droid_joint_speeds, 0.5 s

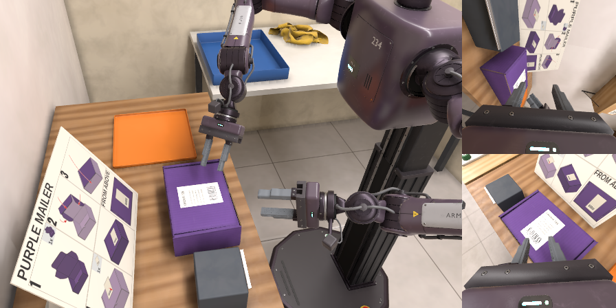R joints 90 39 -107 109 -34 -14 -82, 514 13 146, 37 52 -77, 82 -58 0, 38. L joints 53 87 -118 134 48 -7 -35, 431 208 186, 89 -41 -19, 21 0 98, 55. Torso joints 814. Base. Camera 654 729 816, -19 -73 -65, -97 23 3

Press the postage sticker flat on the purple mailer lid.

[0.20, 0.62, 0.01, 0.49, -0.22, -0.18, 0.32, 0.37, 0.00, 0.00, 0.00, -0.01, 0.00, 0.00, 0.01, 0.36, 0.001, 0.000, 0.000, 0.000]
